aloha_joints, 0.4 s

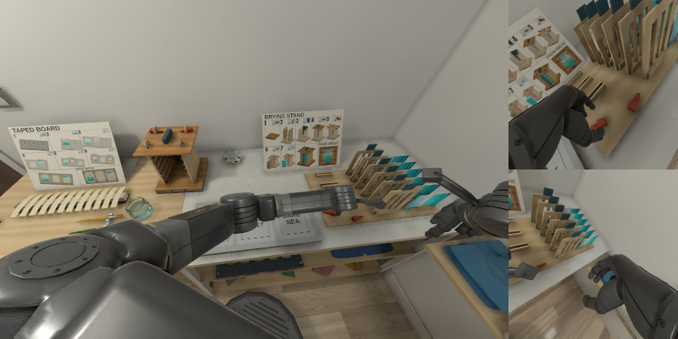R joints 110 66 -112 128 -123 86 -82, 417 -312 265, 0 0 -100, 83 -56 0, 34, tips 14 22 125, 23 71 125, 6 71 126, -10 40 66, -21 39 60. L joints 52 -7 -68 61 12 -69 74, 540 -136 67, 2 -17 -98, -100 -8 -1, 25, tips 15 -19 124, 15 -75 125, 6 -43 74, -10 -40 66, -21 -39 60. Torso joints 397. Base. Head 23 46. Camera 66 28 670, 64 27 -72, 39 -92 0
[0.901, -0.129, -1.191, 1.072, 0.215, -1.198, 1.299, 0.26, 0.015, -0.019, 0.124, 0.015, -0.075, 0.125, 0.006, -0.043, 0.074, -0.010, -0.040, 0.066, -0.021, -0.039, 0.060, 1.920, 1.149, -1.962, 2.236, -2.150, 1.500, -1.424, 0.35, 0.014, 0.022, 0.125, 0.023, 0.071, 0.125, 0.006, 0.071, 0.126, -0.010, 0.040, 0.066, -0.021, 0.039, 0.060, 0.397, 0.000, 0.000, 0.000, 0.402, 0.800]

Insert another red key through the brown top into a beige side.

[0.899, -0.121, -1.189, 1.079, 0.216, -1.197, 1.296, 0.26, 0.015, -0.019, 0.124, 0.015, -0.075, 0.125, 0.007, -0.044, 0.074, -0.010, -0.040, 0.066, -0.021, -0.039, 0.059, 1.920, 1.149, -1.962, 2.236, -2.150, 1.500, -1.424, 0.36, 0.015, 0.022, 0.125, 0.023, 0.071, 0.125, 0.006, 0.072, 0.126, -0.010, 0.040, 0.065, -0.021, 0.039, 0.060, 0.397, 0.000, 0.000, 0.000, 0.402, 0.800]
